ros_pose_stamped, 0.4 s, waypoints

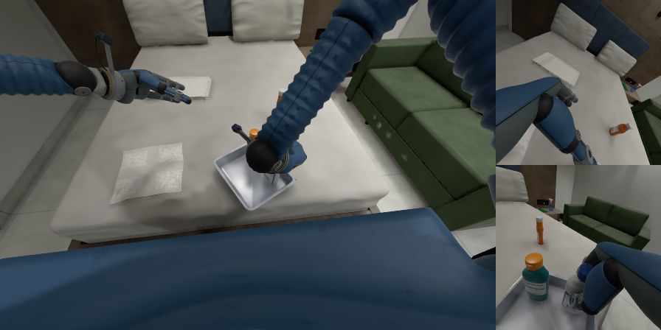R 518 -164 147, 29 11 -95, 42 -91 2, 39, tips 26 42 198, 37 107 200, 7 107 200, -21 101 194. L 766 172 320, 11 -85 -52, -90 -30 31, 154, tips 26 17 196, 37 -167 199, 7 -168 200, -22 -169 194. Camera 93 -7 734, 58 -7 -81, -12 -99 0
right_pose: {position: {x: 0.5183, y: -0.1638, z: 0.1470}, orientation: {x: -0.965, y: -0.212, z: -0.153, w: 0.023}}
right_gripper: {position: 0.0387}
right_thumb: {thumb_x: 0.0260, thumb_y: 0.0422, thumb_z: 0.1977}
right_index: {index_x: 0.0365, index_y: 0.1066, index_z: 0.1999}
right_middle: {middle_x: 0.0070, middle_y: 0.1071, middle_z: 0.1995}
right_ring: {ring_x: -0.0215, ring_y: 0.1010, ring_z: 0.1938}
left_pose: {position: {x: 0.7659, y: 0.1722, z: 0.3200}, orientation: {x: 0.748, y: -0.446, z: 0.304, w: 0.387}}
left_gripper: {position: 0.1536}
left_thumb: {thumb_x: 0.0264, thumb_y: 0.0173, thumb_z: 0.1964}
left_index: {index_x: 0.0371, index_y: -0.1670, index_z: 0.1985}
left_middle: {middle_x: 0.0070, middle_y: -0.1676, middle_z: 0.1996}
left_ring: {ring_x: -0.0221, ring_y: -0.1686, ring_z: 0.1937}

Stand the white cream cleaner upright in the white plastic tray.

right_pose: {position: {x: 0.5180, y: -0.1647, z: 0.1384}, orientation: {x: -0.965, y: -0.212, z: -0.152, w: 0.023}}
right_gripper: {position: 0.0237}
right_thumb: {thumb_x: 0.0296, thumb_y: 0.0671, thumb_z: 0.1915}
right_index: {index_x: 0.0362, index_y: 0.0906, index_z: 0.1957}
right_middle: {middle_x: 0.0077, middle_y: 0.0982, middle_z: 0.1965}
left_pose: {position: {x: 0.7658, y: 0.1723, z: 0.3197}, orientation: {x: 0.748, y: -0.446, z: 0.304, w: 0.387}}
